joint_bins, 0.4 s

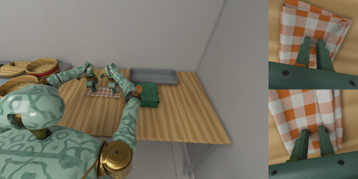R joints 106 11 -78 53 -140 117 91, 692 -108 15, 3 0 -100, 100 1 3, 20. L joints 115 1 -101 42 -113 104 98, 696 58 15, 3 1 -100, 100 0 3, 13. Torso joints 136. Base. Camera -16 -305 700, 73 4 -68, 7 -100 1

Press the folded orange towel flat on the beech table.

130 122 127 114 129 127 121 78 127 122 127 114 129 129 120 74 128 128 128 128
